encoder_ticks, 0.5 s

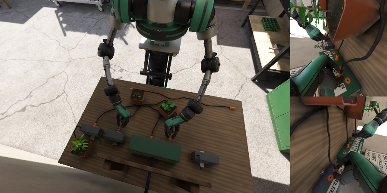R joints 29 28 -36 88 46 -44 -84, 594 -116 68, 76 -13 -63, 1 98 -19, 3, tips 18 34 124, 16 59 125, 7 45 63, -10 43 56, -22 42 51. L joints 21 27 -20 87 59 -48 -103, 594 176 73, 77 7 -64, -1 99 10, 4, tips 18 -33 124, 16 -59 125, 7 -45 63, -10 -43 56, -22 -42 51. Torso joints 342. Base. Camera 795 106 837, -48 -15 -86, -24 97 -3
2376,2367,1634,3049,2574,1550,1088,3,18,34,124,16,59,125,7,45,63,-10,43,56,-22,42,51,2291,2355,1821,3042,2719,1503,881,4,18,-33,124,16,-59,125,7,-45,63,-10,-43,56,-22,-42,51,342,0,0,2048

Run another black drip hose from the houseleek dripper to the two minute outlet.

2510,2335,1618,2870,2779,1364,972,0,16,42,122,17,50,123,7,45,63,-10,43,56,-21,41,52,2349,2358,1809,2942,2813,1433,794,0,18,-41,122,17,-51,122,6,-45,63,-10,-43,56,-21,-42,51,342,0,0,2048
